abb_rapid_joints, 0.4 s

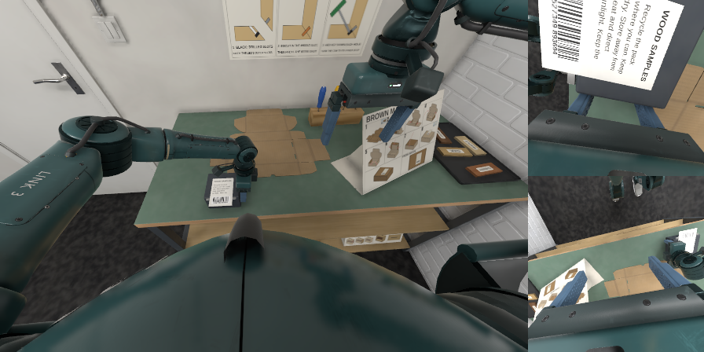R joints 119 54 -96 120 -67 97 -114, 362 -206 370, 0 0 -100, 0 100 0, 110. L joints 81 8 -115 72 86 -68 -24, 479 42 37, 0 10 -99, 100 -3 0, 67. Torso joints 467. Base. Head -4 51. Camera 105 -7 589, 62 -5 -78, -8 -100 0
T_ROB_R: MoveAbsJ [119.1,54.2,-96.4,119.6,-66.8,96.6,-114.2], vmax, fine, tool0;
T_ROB_R: g_MoveTo 110.0;
T_ROB_L: MoveAbsJ [80.6,8.4,-114.8,72.3,85.8,-67.6,-24.0], vmax, fine, tool0;
T_ROB_L: g_MoveTo 67.0;
Set_torso [467.2];
Set_base [0.0,0.0,0.0];
Set_head [-4.5,51.5];

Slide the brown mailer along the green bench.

T_ROB_R: MoveAbsJ [119.3,53.9,-96.3,119.3,-66.5,96.8,-114.1], vmax, fine, tool0;
T_ROB_L: MoveAbsJ [81.9,10.5,-116.4,74.4,86.4,-66.6,-24.2], vmax, fine, tool0;
Set_torso [465.1];
Set_base [-0.1,0.0,0.0];
